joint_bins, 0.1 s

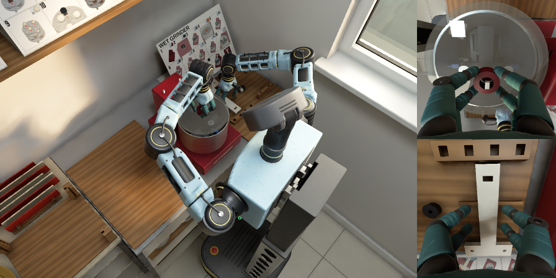R joints 81 68 -98 96 84 -74 -55, 466 -362 63, 0 0 -100, 10 100 0, 50, tips 19 -33 131, 19 33 131, -19 33 131, -19 -33 131. L joints 106 -6 -93 74 -74 90 75, 414 -114 258, -1 0 -100, 100 -9 -1, 23, tips 19 19 130, 19 -19 130, -19 -20 130, -19 20 130. Torso joints 750. Base. Camera -90 482 1311, 32 -41 -85, -78 -63 1

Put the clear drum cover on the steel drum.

128 128 128 128 128 128 128 115 128 128 128 128 128 128 128 128 128 128 128 128 127 128 127 129 127 126 129 17 128 128 128 128 128 128 128 128 128 128 128 128 128 128 128 128
